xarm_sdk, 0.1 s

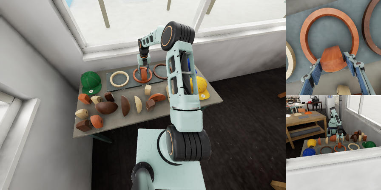R 632 153 93, 0 0 -100, 27 -96 0, 62. Base. Camera -11 138 732, 53 2 -85, 4 -100 0
arm.set_servo_cartesian([632.1, 153.2, 92.9, 179.8, -0.2, 15.8])
arm.set_gripper_position(382)
base.move(0.0, 0.0, 0.0)

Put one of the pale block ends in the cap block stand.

arm.set_servo_cartesian([631.9, 153.8, 124.9, 179.9, 0.0, 16.0])
